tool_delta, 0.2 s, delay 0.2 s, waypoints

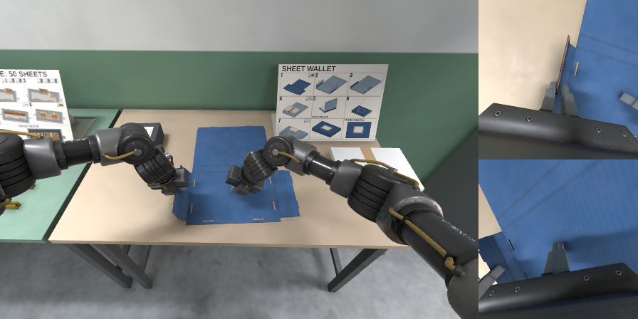R -16 673 468, -36 90 26, 91 40 -13, 0. L -200 644 454, 7 94 34, 100 -9 4, 12. Base. Head 0 48. Camera 1509, 0 74 67, 100 0 0

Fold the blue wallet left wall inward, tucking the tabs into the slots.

R498501506500499501501 L502500497491501497500 B500500501
